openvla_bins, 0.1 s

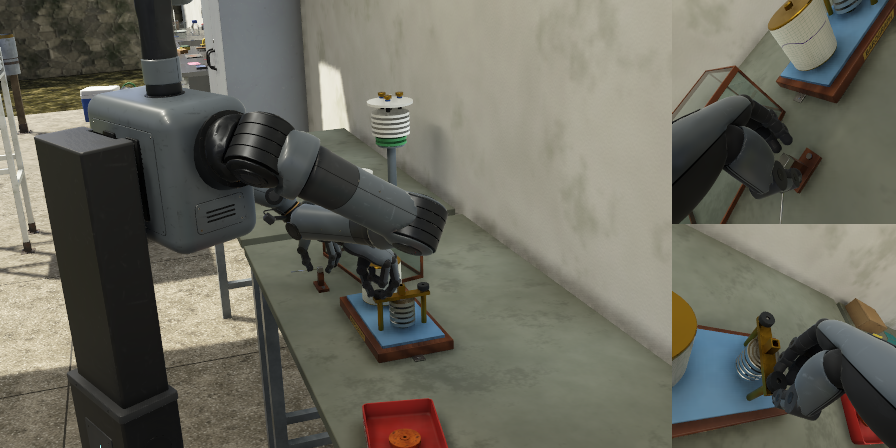R 93 142 1696, 6 94 33, 95 5 -32, 15, tips 12 29 123, 25 63 124, 6 57 123, -13 42 57. L -42 106 2011, 6 94 34, -98 0 18, 31, tips 17 -23 123, 26 -71 124, 6 -71 125, -15 -71 121. Base. Camera 837, -6 -94 -34

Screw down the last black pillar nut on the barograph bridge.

128 128 128 128 128 128 2 126 125 130 128 131 128 128 128 128 128 128 128 128 128 128 128 128 128 85 128 128 128 128 128 128 128 128 128 128 128 128 128 128 128
